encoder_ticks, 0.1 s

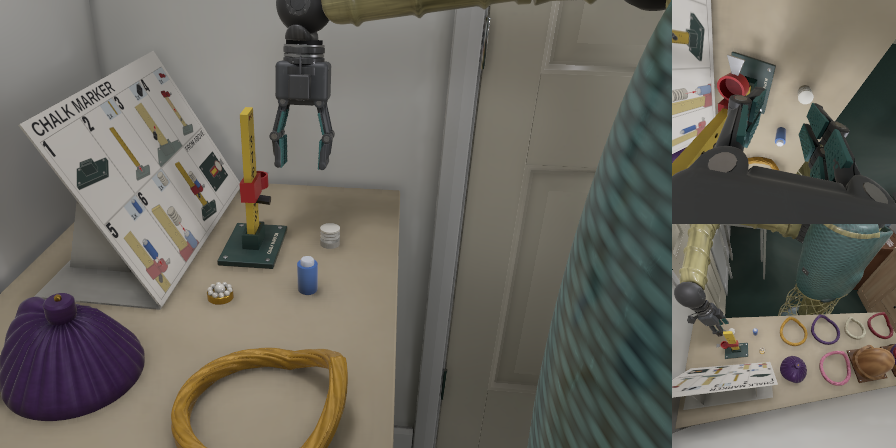R joints 102 15 74 78 115 81 84, 801 87 149, -17 8 -98, -43 -90 0, 56. Torso joints 566. Camera -90 351 518, 83 -30 -47, -34 -94 1
3209,2222,2889,2938,3358,2970,3001,56,566

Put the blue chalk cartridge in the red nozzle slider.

3223,2239,2877,3049,3329,2928,3087,56,567
